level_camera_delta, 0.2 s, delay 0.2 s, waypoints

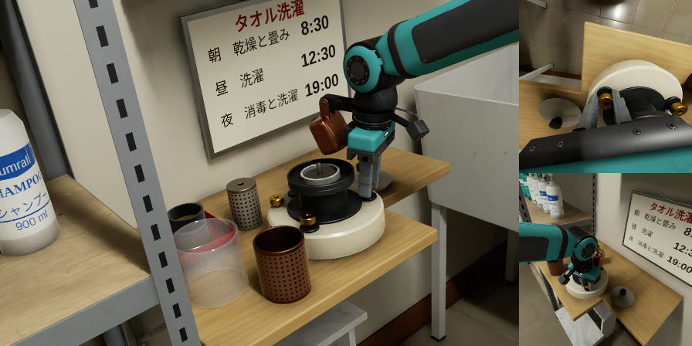R 128 444 887, -12 99 7, -51 0 -86, 25. Camera 518, -6 40 91, 99 16 0

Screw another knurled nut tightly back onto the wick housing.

R501499500500482500506
